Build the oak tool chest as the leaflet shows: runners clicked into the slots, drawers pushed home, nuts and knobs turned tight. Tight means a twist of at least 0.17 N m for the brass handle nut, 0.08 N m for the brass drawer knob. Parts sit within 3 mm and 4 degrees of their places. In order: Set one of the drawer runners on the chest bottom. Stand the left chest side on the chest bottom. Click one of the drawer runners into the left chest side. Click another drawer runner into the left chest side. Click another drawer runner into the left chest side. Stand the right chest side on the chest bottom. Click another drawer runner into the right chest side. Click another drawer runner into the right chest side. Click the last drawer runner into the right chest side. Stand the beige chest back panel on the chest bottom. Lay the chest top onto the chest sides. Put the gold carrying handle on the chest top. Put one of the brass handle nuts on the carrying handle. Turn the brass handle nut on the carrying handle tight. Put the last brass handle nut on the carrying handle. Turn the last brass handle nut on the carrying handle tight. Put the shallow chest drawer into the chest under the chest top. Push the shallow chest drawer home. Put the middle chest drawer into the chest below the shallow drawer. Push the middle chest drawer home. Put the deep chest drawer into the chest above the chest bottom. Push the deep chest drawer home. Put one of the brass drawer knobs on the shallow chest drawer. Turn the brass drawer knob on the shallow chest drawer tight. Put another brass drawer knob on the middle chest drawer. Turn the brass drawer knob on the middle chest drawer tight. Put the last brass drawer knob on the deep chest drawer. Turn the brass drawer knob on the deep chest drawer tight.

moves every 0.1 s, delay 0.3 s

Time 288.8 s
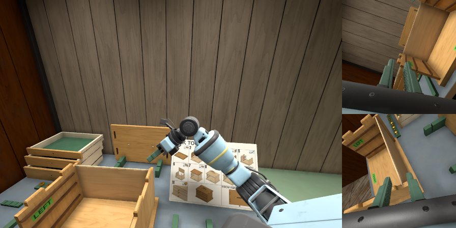C518 R483590370428569503528525593032e576597335 L402598275517490598509599509020e405608145 E458518

R553494511500507499500
R552489513502507495500
R552485514505507491500
R552483515507507488500
R553484514507506486500
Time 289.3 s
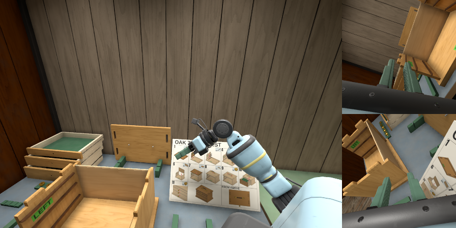C518 R512588373425565510538530588035e597597323 L402598275517489598509599509020e405608145 E458518

R553487512508505485500
R545491509507504487500
R534495506505503491500
R519498504503502495500
R507500501
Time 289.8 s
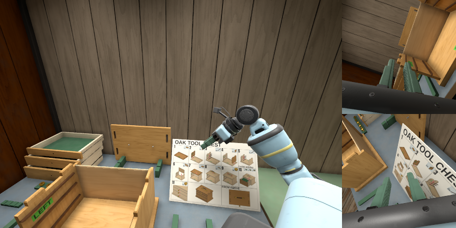C518 R540580381442577527551509586035e607589320 L402598275517489598509599509020e405608145 E458518

R501501500
hold
hold
hold
B502502505
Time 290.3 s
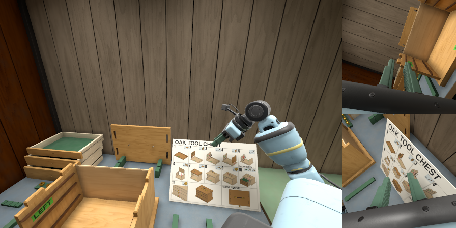C518 R549578382449580533554500584035e608589319 L402598275517489598509599509020e405608145 E458518

B509506519
B518513536
B525518550
B527520556
B525519553
B520515541
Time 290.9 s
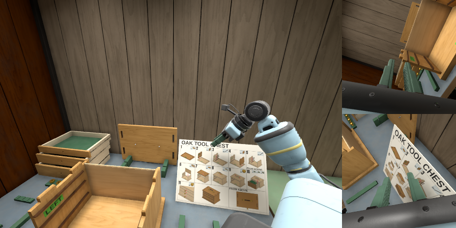C518 R549578382449579533554500584035e606589320 L402598275517489598509599509020e404608145 E458518

R503499498500500500500 B511508523
B505503512
B509503518
B519508535
B528512551
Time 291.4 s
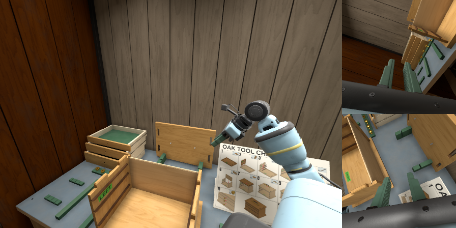C518 R550578382450580533554500584035e609589319 L403599275517490598510599509020e406608145 E458518

R493501503 B532514557
B530513553
B522510540
B512505522
hold
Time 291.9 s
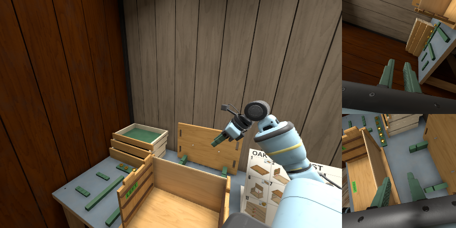C518 R549578382450580532554500584035e609589319 L402598275517490598510599509020e406608145 E458518

hold
hold
hold
hold
hold
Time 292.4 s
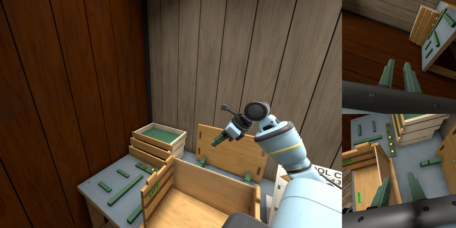C518 R549578382450580532554500584035e608589319 L402598275517490598509599509020e405608145 E458518

hold
R502500500
R511502502502503502500
R523505504503507505500
R533511505502511507500e505522478
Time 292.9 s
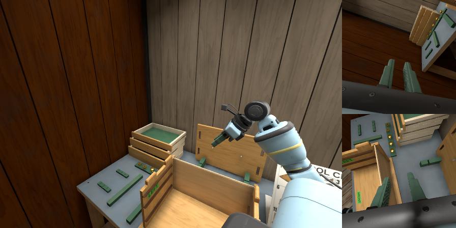C518 R549578382450580532554500584035e608589319 L402598275517489598509599509020e405608145 E458518

R536517509501513509500e506521476
R529523517498510511500
R515525527495505512500
R499513536496498508500
R488498542498491504500
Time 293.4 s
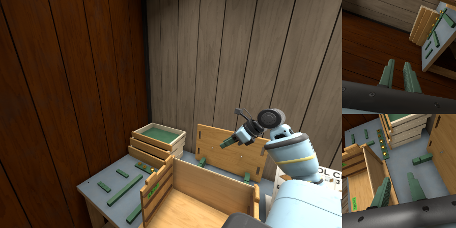C518 R562582385447574542565503576035e609598311 L402598275517489598509599509020e405608145 E458518

R487483543501488500500e493459537
R492476539503489497500e493453534
R501477529504492495500
R508481521503495495500
R509484517503496496500
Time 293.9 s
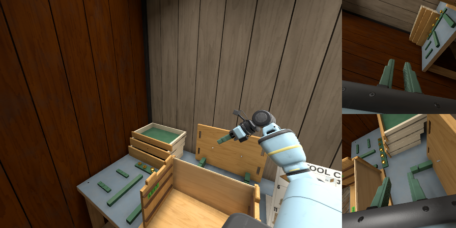C518 R562586404436568534559516579035e606590321 L402598275517490598509599509020e405608145 E458518

R510484515503497496500
R513488513502498496500
R517490510501499496500
R519492508501499496500
R520493507501500496500
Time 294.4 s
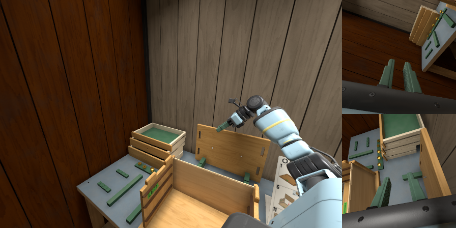C518 R565576416438572531551507586035e605569329 L402598275517489598509599509020e405608145 E458518

R522495506500500497500
R532496505500501496500
R541498503500502495500
R543503500499503495500
R538509499499503496500
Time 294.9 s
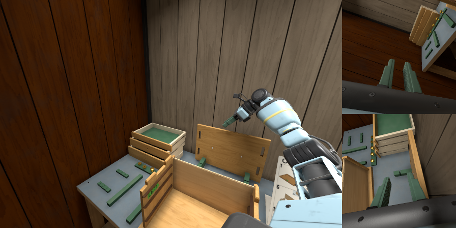C518 R576572421442575531550503587035e602561333 L402598275517489598509599509020e405608145 E458518

R520515502499502497500
R501518506
R495512505
R498503502
hold
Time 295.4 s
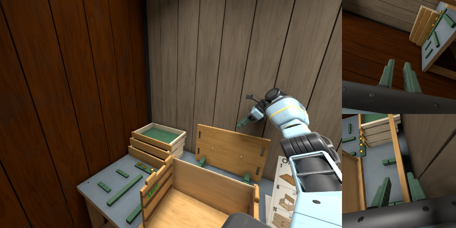C518 R595575422449579532553500585035e599557335 L402598275517489598509599509020e405608145 E458518

hold
R497508502499500500500
R493516505
R489522508499500499500
R487524509
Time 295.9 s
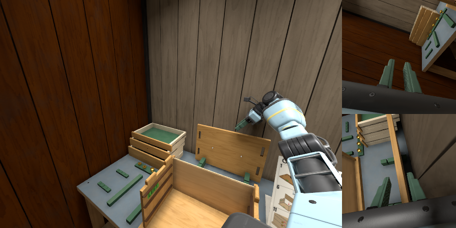C518 R594578423449580532554500584035e599558335 L402598275517489598509599509020e405608145 E458518

R485525510
R485524510
R488520508
R491515506
R495507503
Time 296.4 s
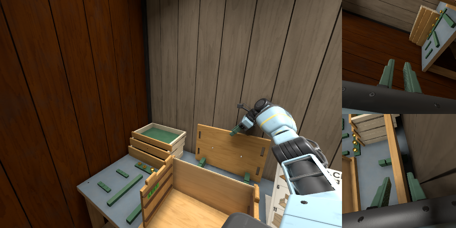C518 R588589427450581531553501585035e596562337 L402598275517489598509599509020e405608145 E458518

hold
hold
hold
hold
R500500500500501500465
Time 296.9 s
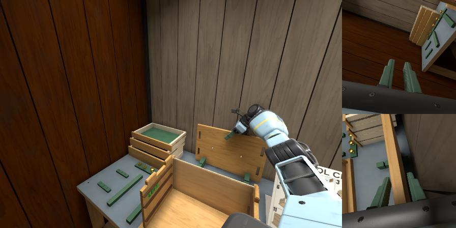C518 R584596429450581531554501584035e593565339 L402598275517489598509599509020e405608145 E458518

hold
hold
hold
hold
hold
hold
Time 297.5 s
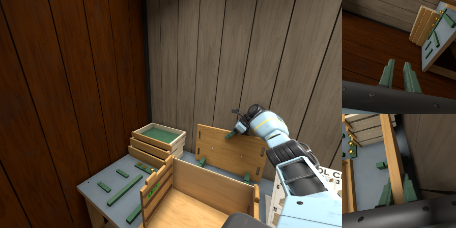C518 R584596429450581532554500584016e593565338 L402598275517489598509599509020e405608145 E458518

hold
R500491500
R500482500
R500474499500500501500
R500469497
R498470496
R496470494
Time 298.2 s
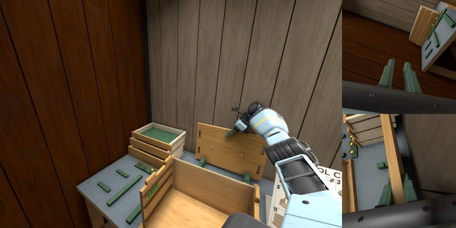C519 R583592429451581531554501584016e592563338 L402598275517490598509599509020e405608144 E458518

R491468490
R486463485
R483461482e516499490
R482459482
R480456483
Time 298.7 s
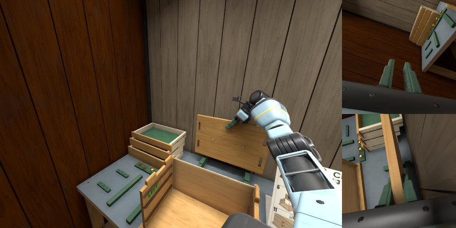C518 R581577426450581531554501584016e592559339 L402598275517490598509599509020e405608145 E458518

R479455485
R482462488
R487471490
R494483494
R498493498
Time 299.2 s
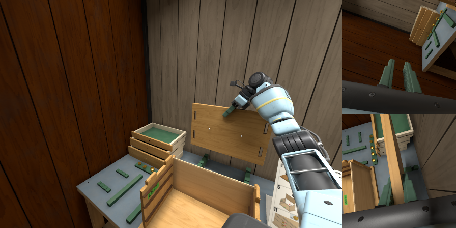C518 R571556418451581531554501584016e595556337 L402598275517489598509599509020e405608145 E458518

hold
hold
hold
hold
R500497497
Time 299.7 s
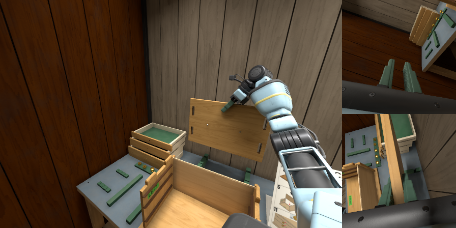C518 R568551416450581531554501584016e593554338 L402598275517490598509599509020e405608144 E458518

R500497497
hold
hold
R486494497502495500500 L507508500500504502503
R471492497504491501500 L515516502501508505508
R457491497506487502500 L521520505503511506500
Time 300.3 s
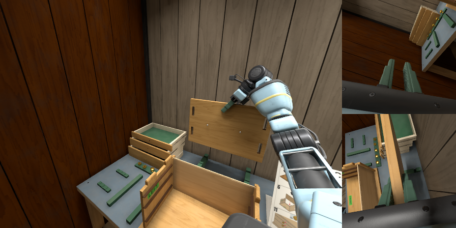C518 R568551416450581531554501584016e593555338 L402598275517490598509599509020e405608144 E458518

R450490496507485501500 L526522506504514507506
R447490493508484501500 L529524505506515507500
R446489490508483502500 L529526503508513506506
R447489488507484502500 L526531499512511503500
R447489486507485501500 L521535497514508500500
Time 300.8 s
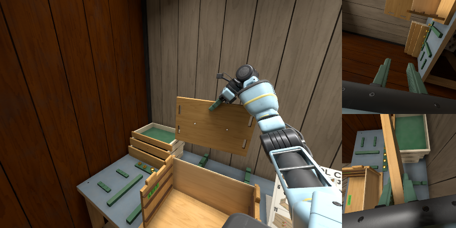C518 R548548414443578527535494593016e587556341 L413607277537488592501599512034e409615150 E458518

R448490485507485502500 L514534496515504496500
R448491484507485502500 L510531495516501494500
R449492483507486502500 L506526495516499493500
R450493481506488503500 L504520496515498491500
R450494480505489503500e479504502 L502515497514497490500
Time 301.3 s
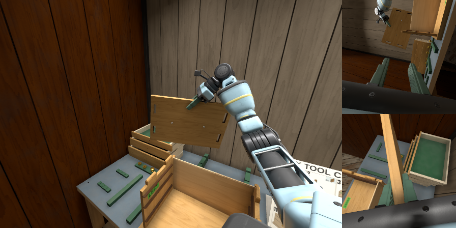C518 R519545408433573517505482598016e575558346 L425625277550467580504593536040e425629161 E458518

R450496480504490502500e478503501 L501511498514496490500
R450497480504492502500 L500506499514495490500
R450501480503493502500 L499503500513495490500
R451503481 L499498501513495490500
R451505482 L499495502513495489500
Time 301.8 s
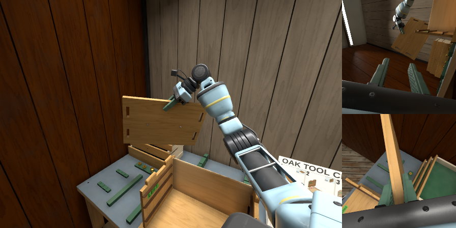C518 R491544398428569508485474595016e561561348 L427634276537438569516577561040e440637175 E458518

R451508483499501501500 L499490503512495489500
R452510484498502501500 L499487504511496491500
R453512485497505501500 L501483507507497494500
R454515484496507501500 L502482509503499497500
R455517482495509501500 L502488506
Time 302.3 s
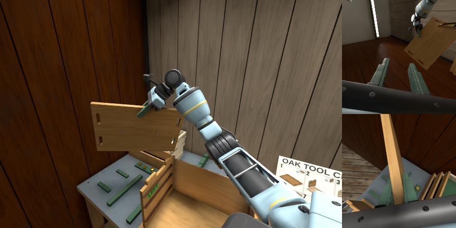C518 R463548388428569505483474595016e546564348 L426632277517418554522557579040e449638188 E458518

R456517480495510501500
R457517477493510502500
R460517474492511502500
R465517468490511503500
R470515462488510504500
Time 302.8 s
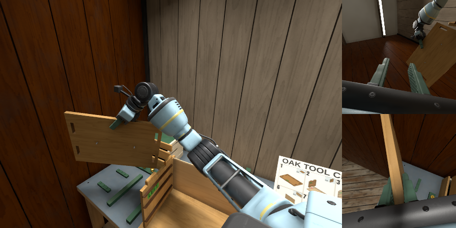C518 R438559379429569512500483599016e531569345 L427626280513415550523552582040e452638191 E458518

R477512455485507504500 L501499499
R484509450484505504500
R493505446483503503500
R500503445483502502500e496518492
R507502445482500501500e499517493
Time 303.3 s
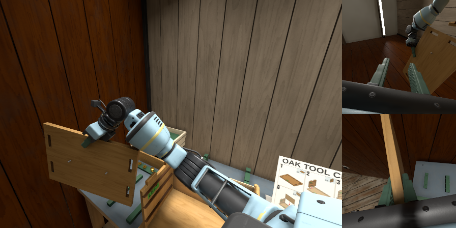C518 R421569358428569509519508598016e520578338 L427626280513415550523552582040e452638191 E458518

R513502445483499500500
R519501445483498498500
R522501448484498497500
R520500459487498497500
R516500470490498498500
